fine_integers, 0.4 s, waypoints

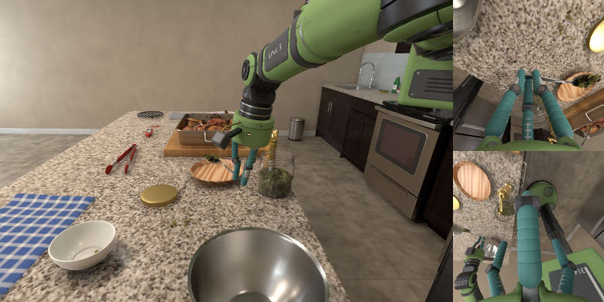R 413 1 404, 0 0 -100, 0 -100 0, 102. L 333 413 151, 15 3 -99, 86 49 15, 15. Camera 17 795 403, 65 -67 -36, -72 -69 1
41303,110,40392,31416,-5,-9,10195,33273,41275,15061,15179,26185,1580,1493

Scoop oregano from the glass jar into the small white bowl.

41327,117,40387,31410,-9,-8,10200,35541,50835,14579,12308,27542,2375,2
